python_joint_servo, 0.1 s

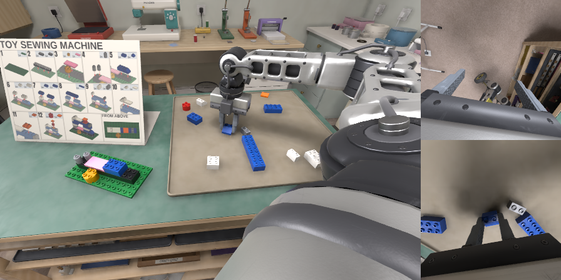R joints 64 83 -69 100 -94 86 87, 382 -453 28, 0 0 -100, -94 -34 0, 30. L joints 96 99 -85 113 -87 101 -120, 301 471 123, 0 0 -100, 72 -69 0, 110. Torso joints 324. Base. Head -47 42. Camera 97 -61 403, 51 -54 -67, -73 -68 0
right.servo_j([1.110, 1.454, -1.200, 1.753, -1.639, 1.493, 1.517])
right.gripper.move(0.030)
left.servo_j([1.682, 1.735, -1.481, 1.972, -1.510, 1.759, -2.094])
left.gripper.move(0.110)
torso.move(0.324)
base.move(0.000, 0.000, 0.000)
head.move(-0.820, 0.734)

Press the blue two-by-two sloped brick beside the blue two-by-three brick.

right.servo_j([1.147, 1.449, -1.167, 1.768, -1.624, 1.562, 1.465])
right.gripper.move(0.021)
